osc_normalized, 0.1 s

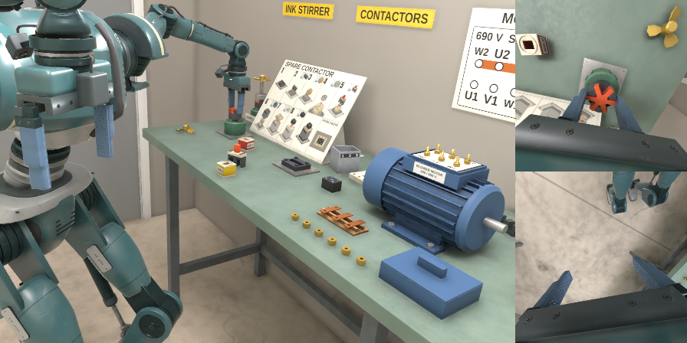R 301 -312 1065, 0 0 -100, 0 100 0, 110. L 140 749 898, 0 -1 -100, -78 63 -1, 50. Base. Camera 661 -746 1264, -26 90 -36, 95 29 5

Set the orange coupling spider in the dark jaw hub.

[0.000, 0.000, 0.000, 0.000, 0.000, 0.000, -1.00, 0.000, 0.000, 0.000, 0.000, 0.000, 0.000, -0.20, 0.000, 0.000, 0.000]
